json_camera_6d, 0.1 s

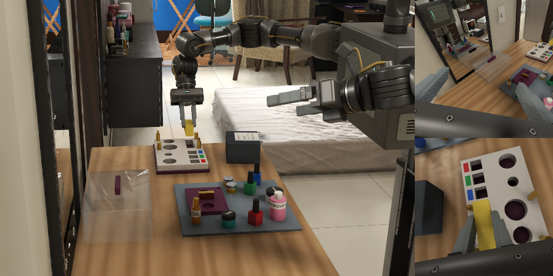R -63 -49 1977, 8 96 -25, -99 5 -13, 25. L 160 -63 1150, -81 12 58, 59 11 80, 110. Base. Camera 1577, 1 -94 -34
{"right": {"position": [-0.063, -0.049, 1.977], "rotation": [0.117, -0.261, -0.958, -0.990, 0.046, -0.133], "gripper": 0.025}, "left": {"position": [0.160, -0.063, 1.150], "rotation": [-0.033, -0.986, 0.166, 0.589, 0.115, 0.800], "gripper": 0.110}, "base": [0.000, 0.000, 0.000]}

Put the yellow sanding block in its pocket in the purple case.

{"right": {"position": [-0.059, -0.025, 1.985], "rotation": [0.116, -0.262, -0.958, -0.990, 0.047, -0.132], "gripper": 0.020}, "left": {"position": [0.160, -0.063, 1.150], "rotation": [-0.033, -0.986, 0.166, 0.589, 0.115, 0.800], "gripper": 0.110}, "base": [0.000, 0.000, 0.000]}
